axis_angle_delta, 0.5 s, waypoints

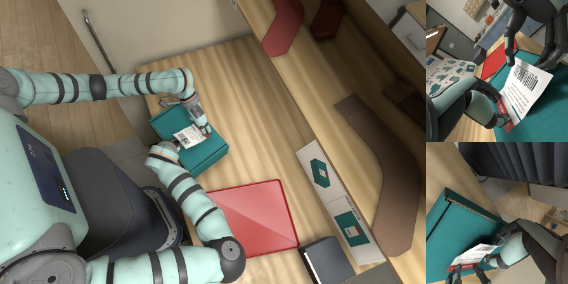R 385 27 119, 82 26 -51, -56 55 -62, 29, tips 12 19 105, 18 59 106, 4 60 105. L 473 43 95, 6 -1 -100, -15 99 -2, 32, tips 12 -17 104, 18 -62 105, 3 -62 105. Base. Camera 281 -315 912, 23 33 -92, 85 -53 2

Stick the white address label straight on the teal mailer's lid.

right position: 0.1 0.0 0.0; rotation: 0.16 0.95 0.28 0.1; gripper: 2.8; index: 0.0 0.1 0.0; middle: -0.1 0.0 0.0
left position: 0.0 0.0 -0.6; rotation: -0.99 0.16 0.04 1.1; gripper: 3.2; thumb: 0.2 0.0 0.1; index: 0.0 0.0 0.0; middle: 0.0 0.1 0.0
base: 0.0 0.0 -0.1
